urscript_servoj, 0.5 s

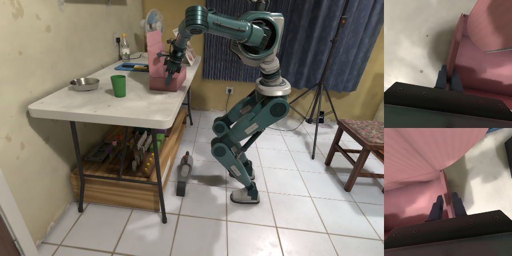R joints 105 36 -118 106 75 -62 77, 509 -148 812, 35 0 -94, -2 -100 -1, 24. L joints 106 35 -122 110 75 -59 80, 478 139 789, 31 -1 -95, -1 -100 1, 9. Torso joints 280. Base. Camera 202 1324 1153, 10 -88 -47, -99 -13 4
servoj([1.8384, 0.6216, -2.0677, 1.8563, 1.3171, -1.0735, 1.3438]) # right
rq_move(199) # right
servoj([1.8414, 0.6045, -2.1317, 1.9255, 1.3089, -1.0296, 1.3923]) # left
rq_move(234) # left
set_torso([0.280])
set_base([0.000, 0.000, 0.0000])

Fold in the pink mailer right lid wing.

servoj([1.8768, 0.7147, -1.9629, 1.7441, 1.6149, -1.1458, 0.6049]) # right
rq_move(209) # right
servoj([1.8302, 0.6009, -2.1372, 1.9193, 1.2977, -1.0226, 1.4025]) # left
rq_move(254) # left
set_base([0.000, 0.000, 0.0004])
